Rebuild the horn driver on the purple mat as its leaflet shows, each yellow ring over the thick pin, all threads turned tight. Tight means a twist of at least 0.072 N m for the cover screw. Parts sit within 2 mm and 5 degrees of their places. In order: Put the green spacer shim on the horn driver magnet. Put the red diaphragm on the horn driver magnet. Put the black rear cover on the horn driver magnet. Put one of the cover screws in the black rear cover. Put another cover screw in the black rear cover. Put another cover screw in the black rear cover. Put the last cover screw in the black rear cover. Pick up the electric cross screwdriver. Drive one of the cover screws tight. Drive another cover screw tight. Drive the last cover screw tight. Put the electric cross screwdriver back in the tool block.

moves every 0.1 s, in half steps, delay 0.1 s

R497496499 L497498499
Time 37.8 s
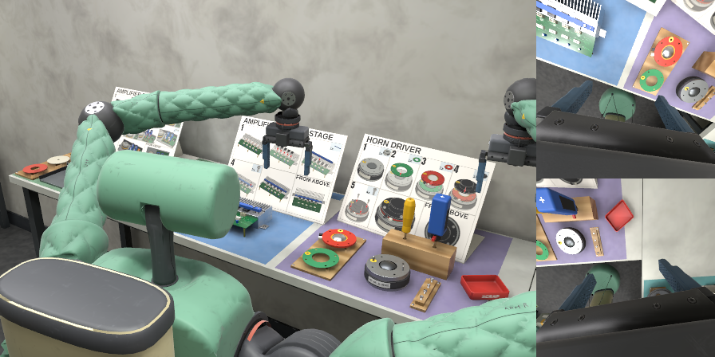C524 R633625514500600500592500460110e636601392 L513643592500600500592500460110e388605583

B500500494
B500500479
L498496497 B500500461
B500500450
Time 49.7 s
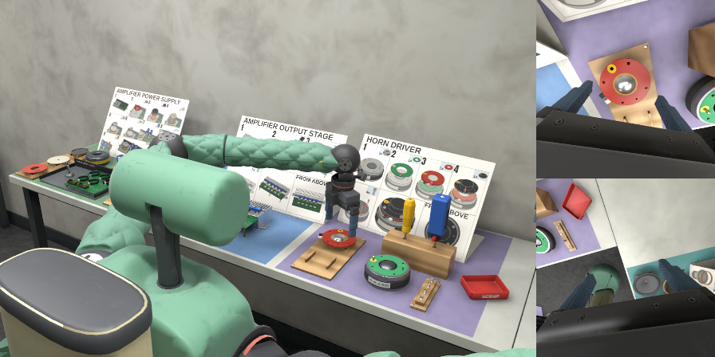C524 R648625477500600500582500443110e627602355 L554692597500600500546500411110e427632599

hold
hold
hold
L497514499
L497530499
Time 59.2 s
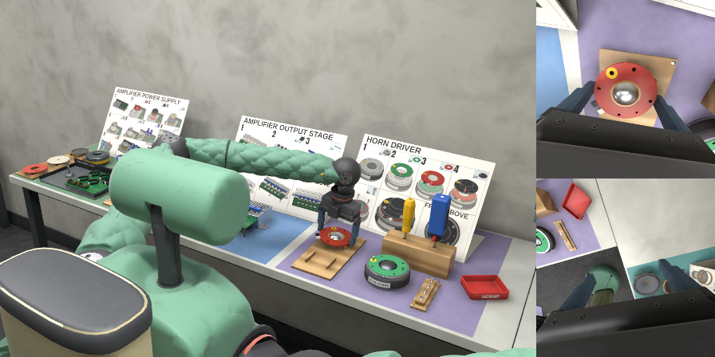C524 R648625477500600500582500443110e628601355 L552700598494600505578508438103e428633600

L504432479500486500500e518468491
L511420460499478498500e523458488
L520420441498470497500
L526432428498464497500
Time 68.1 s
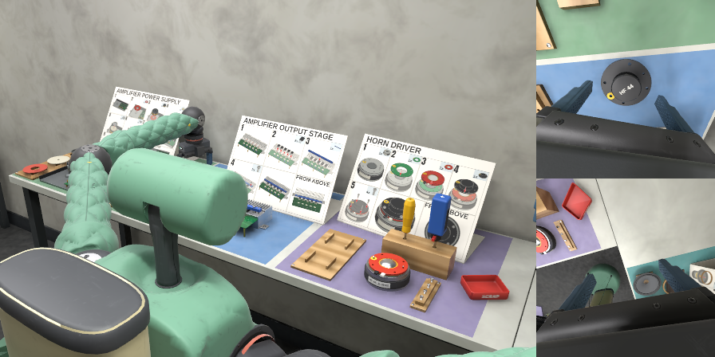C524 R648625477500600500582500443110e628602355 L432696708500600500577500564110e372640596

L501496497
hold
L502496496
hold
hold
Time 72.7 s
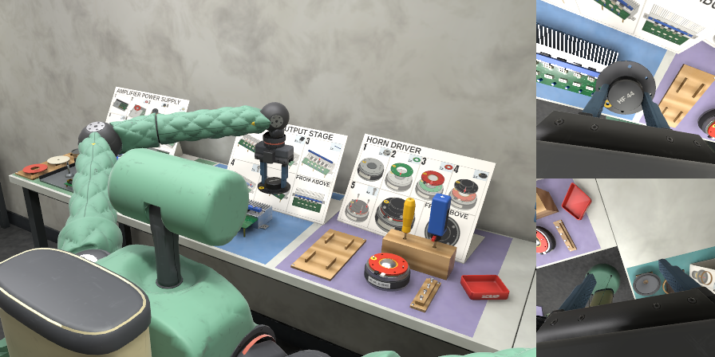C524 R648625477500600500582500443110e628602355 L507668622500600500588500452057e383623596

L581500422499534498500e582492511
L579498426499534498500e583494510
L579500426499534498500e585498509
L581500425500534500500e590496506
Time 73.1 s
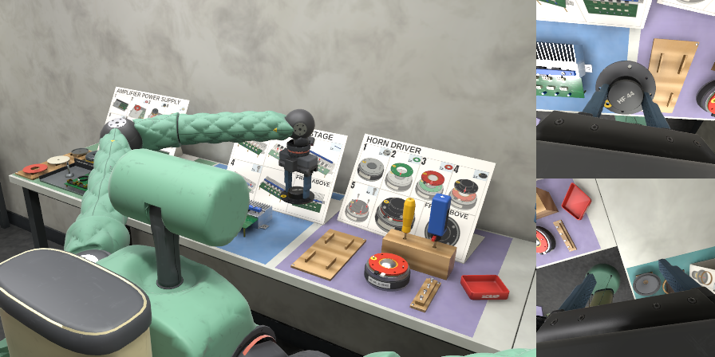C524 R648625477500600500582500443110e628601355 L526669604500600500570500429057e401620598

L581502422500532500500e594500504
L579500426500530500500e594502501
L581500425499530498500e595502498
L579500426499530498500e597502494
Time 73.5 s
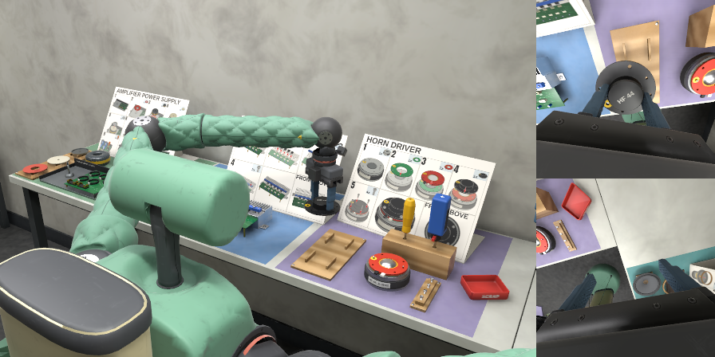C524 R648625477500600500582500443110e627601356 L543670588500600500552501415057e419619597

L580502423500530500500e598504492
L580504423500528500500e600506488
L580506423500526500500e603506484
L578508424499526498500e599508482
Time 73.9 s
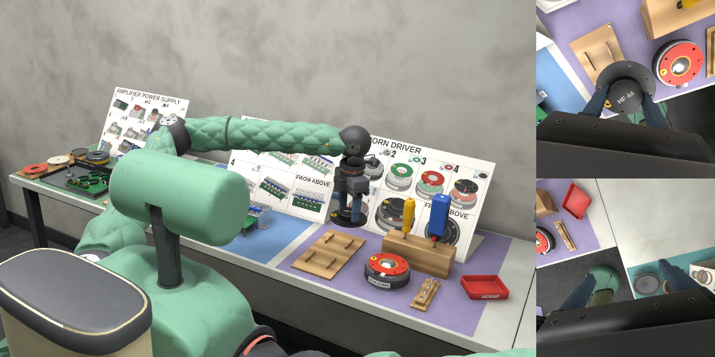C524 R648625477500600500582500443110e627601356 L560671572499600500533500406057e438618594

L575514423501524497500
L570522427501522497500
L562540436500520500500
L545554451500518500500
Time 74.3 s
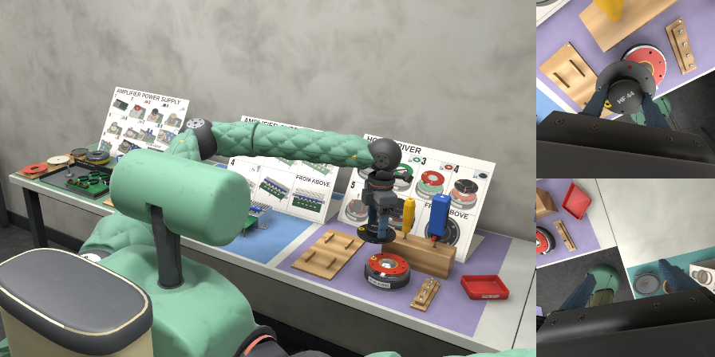C524 R648625477500600500582500443110e627601356 L576675556500600500517500401057e456621590

L524554474
L505540492499504498500e522526498
L497520499499502498500
hold
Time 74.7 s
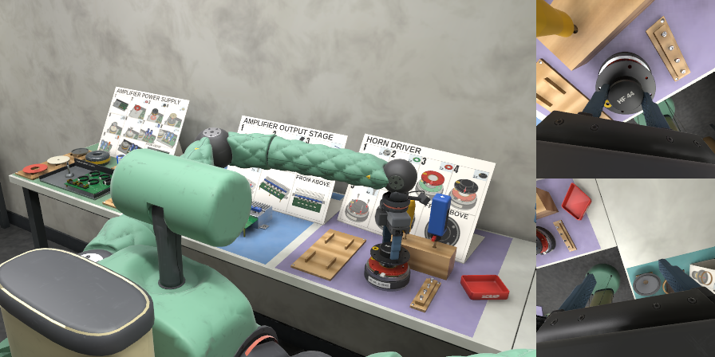C524 R648625477500600500582500443110e627601356 L581686551500600500510500400057e460625590

hold
hold
hold
hold
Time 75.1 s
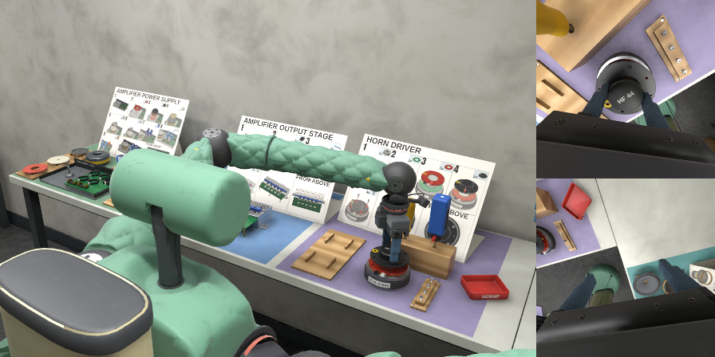C524 R648625477500600500582500443110e627601356 L581686551500600500509500400057e460625590

L494496501
hold
hold
hold
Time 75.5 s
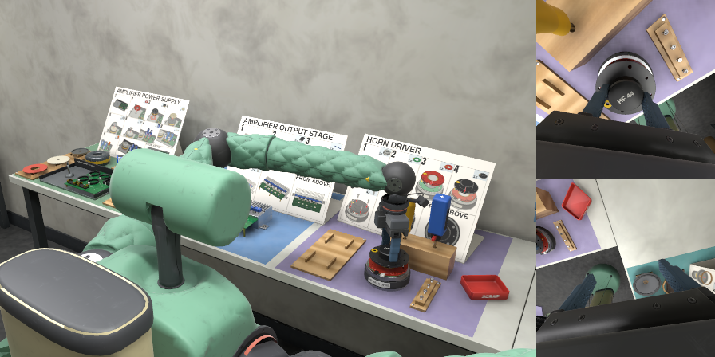C524 R648625477500600500582500443110e627601356 L581686551500600500510500400057e460625590

L496500500
L496504500
L494508501
L496508500
L496508500
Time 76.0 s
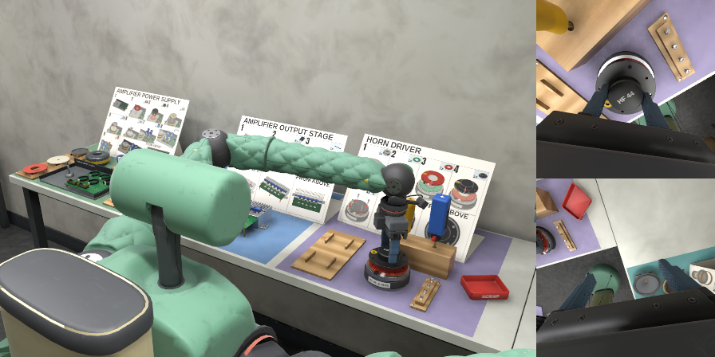C524 R648625477500600500582500443110e627601356 L580688552500600500510500400057e459626590

L497508499
L497510499
L497508499
L497510499
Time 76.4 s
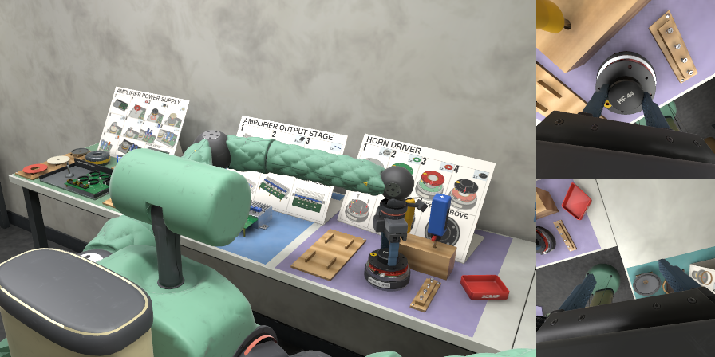C524 R648625477500600500582500443110e627601356 L580689552500600500510500400057e459627590

L497512499
L498498501500500500500
hold
L497498499
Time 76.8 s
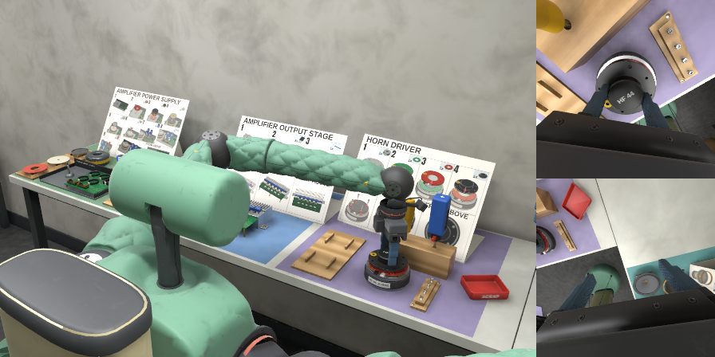C524 R648625477500600500582500443110e627601356 L580689552500600500510500400057e460627590

hold
hold
hold
L497494499
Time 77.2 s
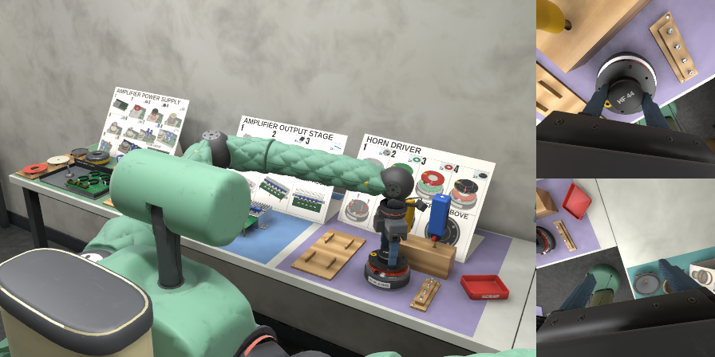C524 R648625477500600500582500443110e627601356 L580689552500600500510500400057e459627590

L494478499
L493458500
L487436501498500501500
L487428501
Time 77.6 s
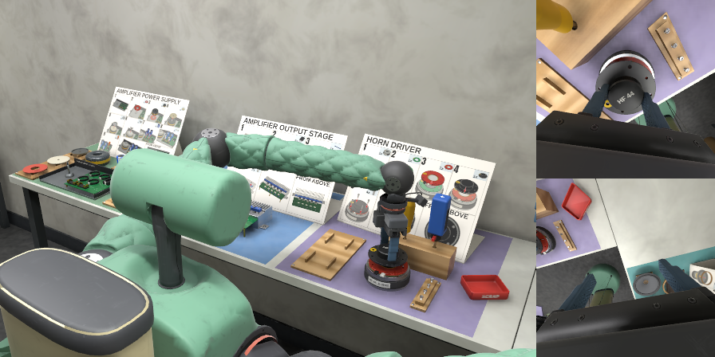C524 R648625477500600500582500443110e627601356 L580684552500600500510500400057e459626590

L503440501498498501500
L522470498498498501500
L522514498497498502500
L506544499e519528500
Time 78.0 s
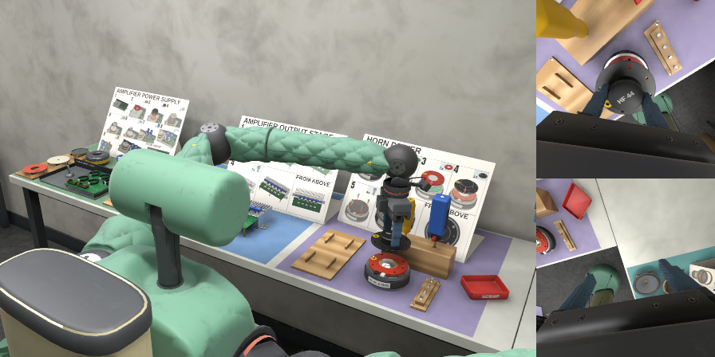C524 R648625477500600500582500443110e627601356 L582675552499600498511499401057e460621589

L490554499497498499500e506532506
L483544499e500528507
L487524498
hold
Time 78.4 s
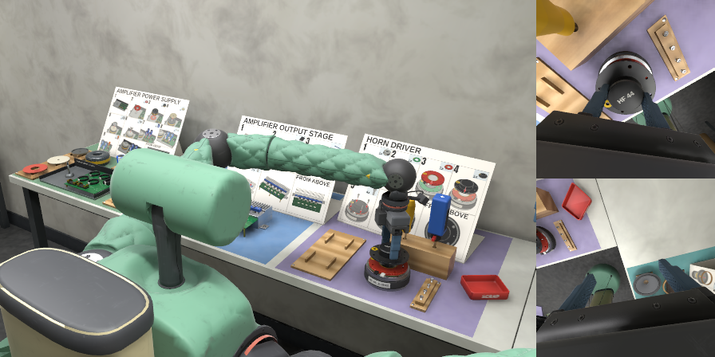C524 R648625477500600500582500443110e627601356 L580686552499600497512497401057e459626590

hold
hold
hold
L496502500
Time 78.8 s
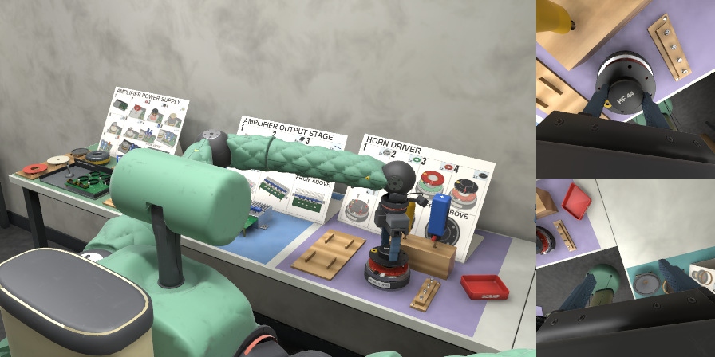C524 R648625477500600500582500443110e627601356 L580686552499600497512497401057e460627590

L497506499500502500500
L499508498
L499508498500502500500
L497508499
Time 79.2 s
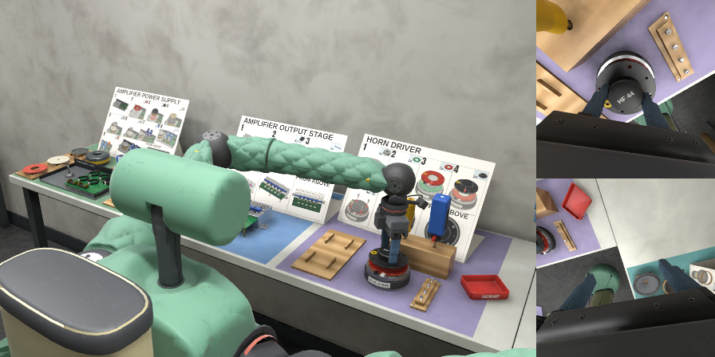C524 R648625477500600500582500443110e627601356 L580688552498600497510497401057e460628590

L497508499
L497508499
L497508499
L497506499
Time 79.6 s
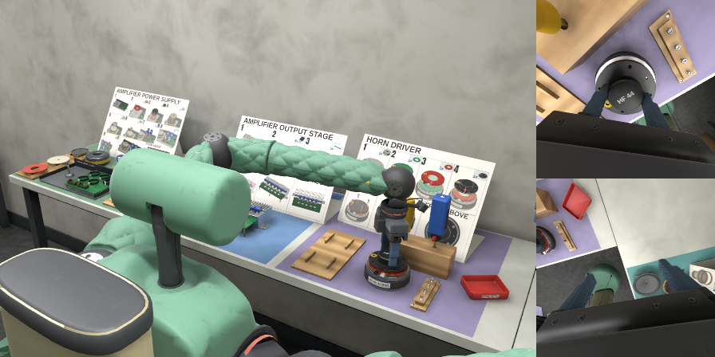C524 R648625477500600500582500443110e627601356 L580690552499600497510497401057e460629591

hold
hold
L497500499498500501521
hold
hold
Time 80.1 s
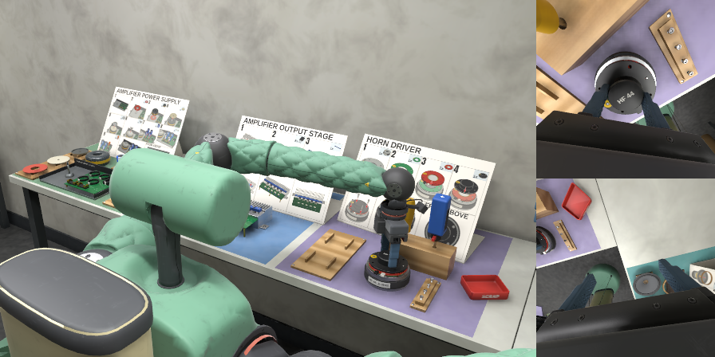C524 R648625477500600500582500443110e627601356 L580691552499600497510497401057e460629591

hold
L497486499
L497466499
L504446491500498500500
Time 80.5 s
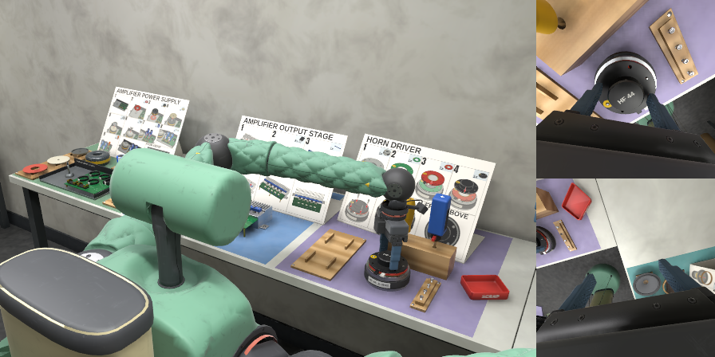C524 R648625477500600500582500443110e627601356 L580691552498600497510497401078e460629591

L514436473500496500500
L529444447502488499500e549470472
L543462422503478498500e569474463
L551488408503470498500e577480457
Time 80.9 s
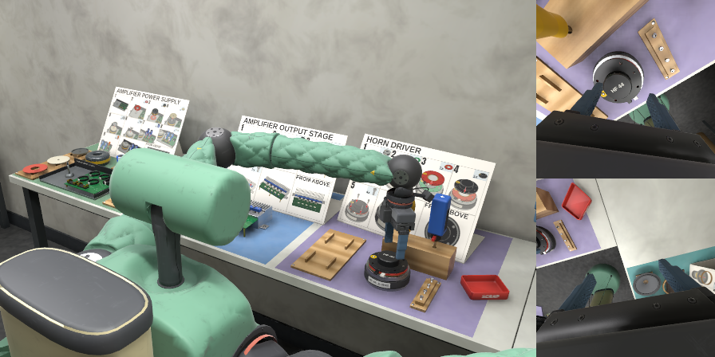C524 R648625477500600500582500443110e627601356 L584680546498600497514497401078e464623588

L550518406502466499500
L541544418502466499500
L530566437503470498500
L516570462503478498500
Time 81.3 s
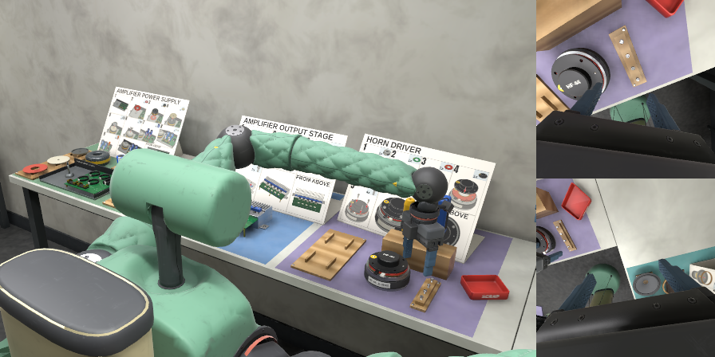C524 R648625477500600500582500443110e627601356 L594683528499600499536499407078e478620580

L506558482502486499500
L500534496
hold
hold
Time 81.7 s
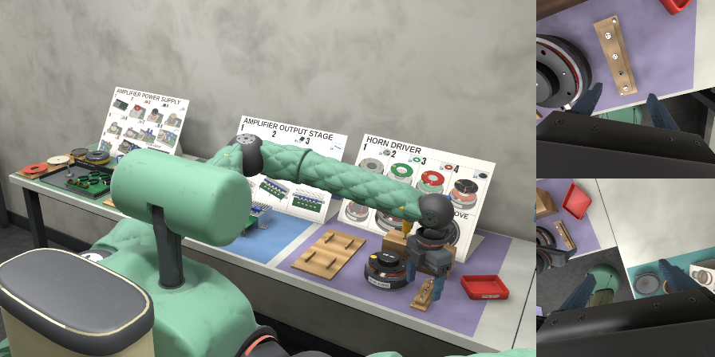C524 R648625477500600500582500443110e627601356 L596695523500600500547500412078e483626578

hold
hold
L496508500500500500460
L496518500500500500460
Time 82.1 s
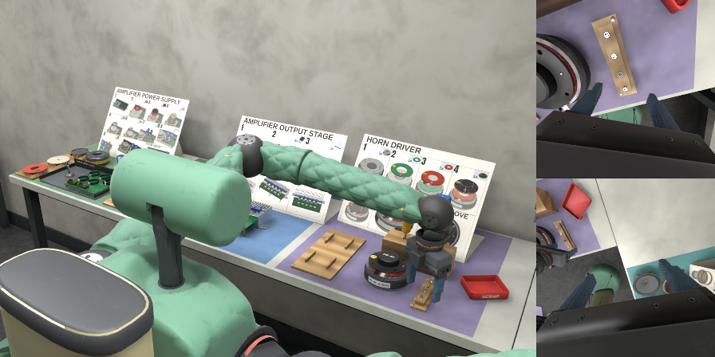C524 R648625477500600500582500443110e627601356 L596695523500600500546500411078e483626578

L497524499500500500460
L500518500500500500464
L497510499
L497500499
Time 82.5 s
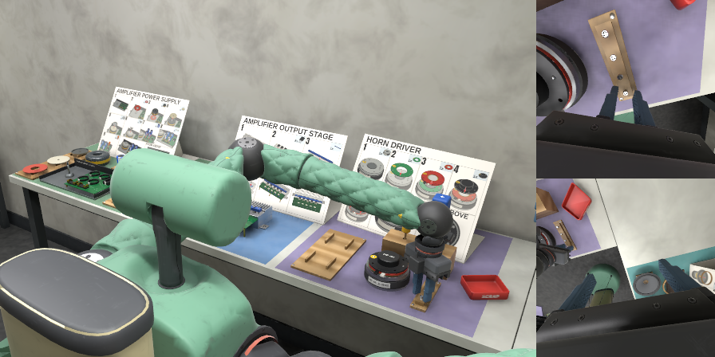C524 R648625477500600500582500443110e627601356 L596700523500600500547500411019e484628578

hold
hold
hold
L497496499499500498492
hold
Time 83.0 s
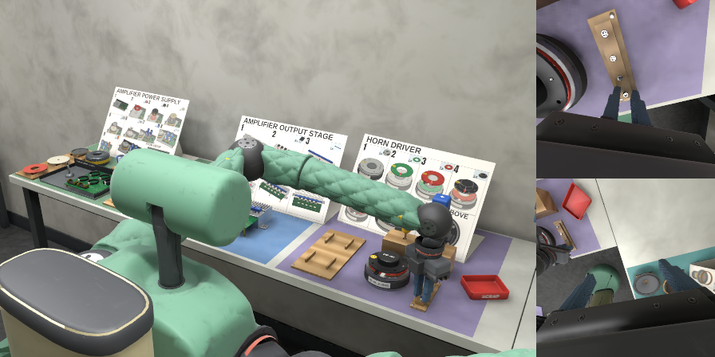C524 R648625477500600500582500443110e627601356 L596700523500600500547500411019e483628578

L497496499500500500496
hold
L497498499500500500497
L497498499
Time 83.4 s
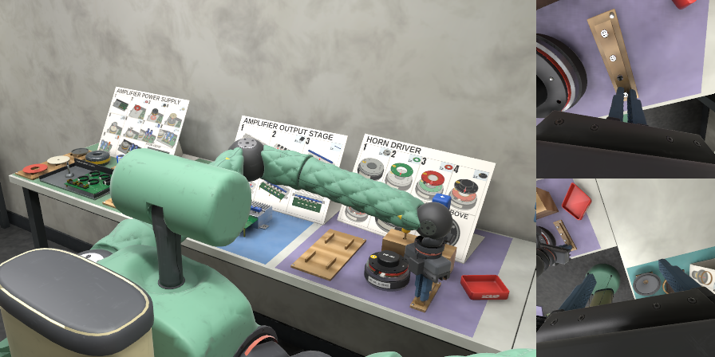C524 R648625477500600500582500443110e627601356 L596700523500600500547500411008e483629578

L497494499
L497478499
L497456502e505482492
L495434515
L489422532
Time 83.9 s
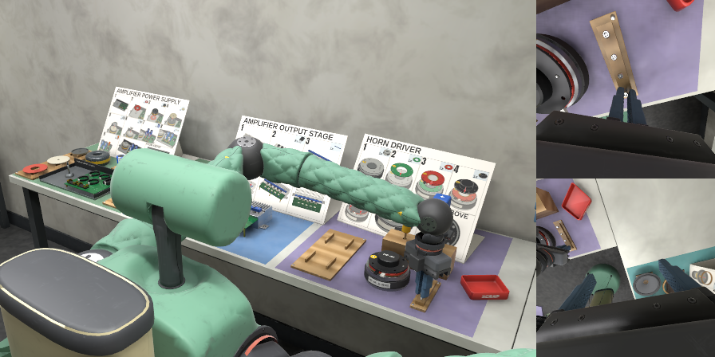C524 R648625477500600500582500443110e627601356 L596697523500600500546500411008e483626578

L483424557500502500500
L479434576
L477456592
L479476595500502500500
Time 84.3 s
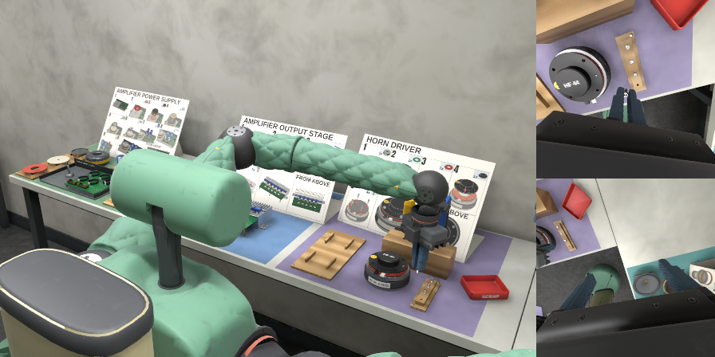C524 R648625477500600500582500443110e627601356 L593681536500600500546500411008e473620582

L487504586e479516515
L493526570
L496536540
L496532517
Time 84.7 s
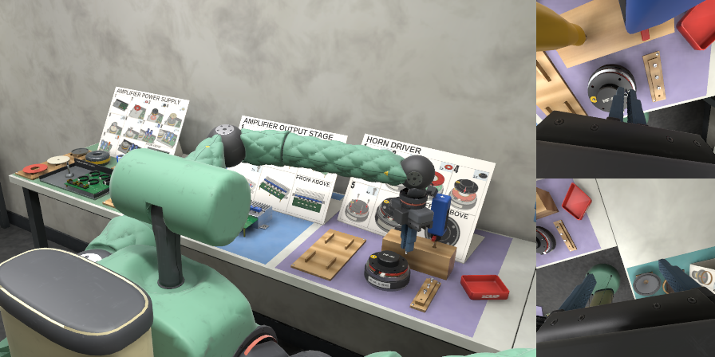C524 R648625477500600500582500443110e627601356 L592682551500600500545500411008e469622585

L497516502
hold
hold
hold
